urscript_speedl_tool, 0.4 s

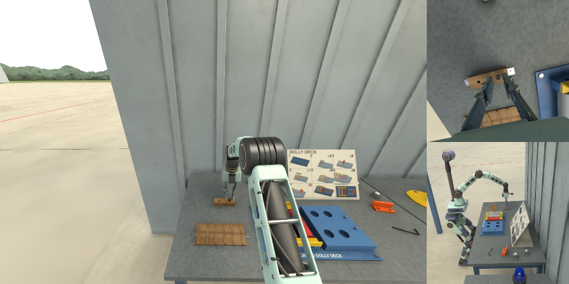R 93 612 613, -1 100 0, 100 1 -1, 26. Base. Camera 664, 0 41 91, 100 0 0

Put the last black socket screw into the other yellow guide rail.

speedl(in_tool([0.003, 0.000, 0.028, 0.00, 0.00, 0.00]), a=5)
rq_move(206)
set_base([0.000, 0.000, 0.000])
